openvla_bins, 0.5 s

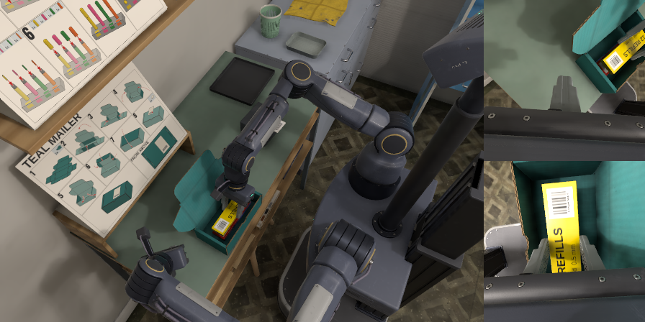R -31 152 1124, -10 72 68, -84 -43 33, 42. L -186 242 978, 6 -4 100, 95 -30 -7, 0. Base. Camera 1928, -4 -56 -83

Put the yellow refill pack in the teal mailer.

128 134 137 128 128 128 126 128 128 128 128 128 128 1 128 128 128
